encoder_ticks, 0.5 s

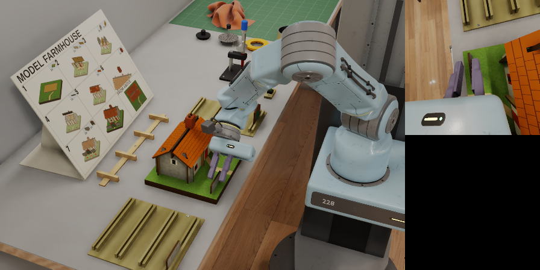R joints 18 46 -64 139 -43 -105 -119, 345 -306 52, 79 0 -61, -1 -100 0, 17. Torso joints 416. Base. Camera 1222 25 838, -75 -31 -58, -38 93 0
2248,2567,1320,3632,1556,851,691,17,416,0,0,2048

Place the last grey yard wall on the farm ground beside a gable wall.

2142,2548,1307,3555,1556,941,791,17,416,0,0,2048
